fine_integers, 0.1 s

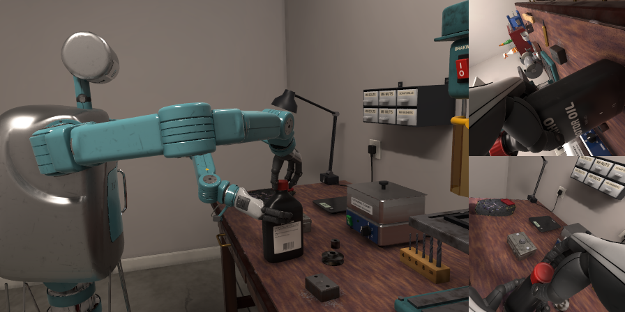R 609 -109 221, -17 30 -94, 87 49 0, 33, tips 16 23 124, 21 71 125, 4 71 125. L 606 -107 129, 93 13 -35, -14 99 -1, 49, tips 14 -15 124, 20 -78 125, 3 -79 125. Camera 296 -1017 462, 19 97 -16, 98 -21 -6
60859,-10919,22108,-14273,-24380,-2479,3308,1571,2290,12421,2122,7107,12536,357,7088,12519,60603,-10739,12897,-1384,19190,850,4884,1404,-1458,12391,1963,-7811,12505,345,-7872,12545

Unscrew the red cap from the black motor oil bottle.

60823,-11001,22060,-15103,-23908,-2562,3455,1561,2253,12393,2114,7213,12538,361,7234,12500,60507,-10813,12817,-1383,19212,793,3416,2016,-5849,10869,1997,-4803,11691,427,-6089,12047
